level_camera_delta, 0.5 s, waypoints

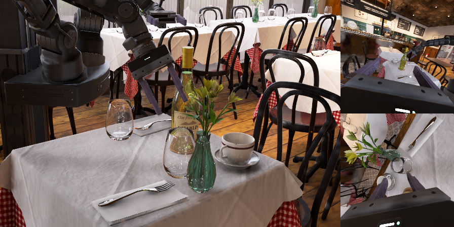R 11 330 1037, 46 82 -34, -88 48 -3, 64. L 5 202 1705, 30 7 -95, -95 1 -30, 110. Camera 1261, 1 32 95, 100 -3 0

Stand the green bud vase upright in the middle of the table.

R511496459445465515500
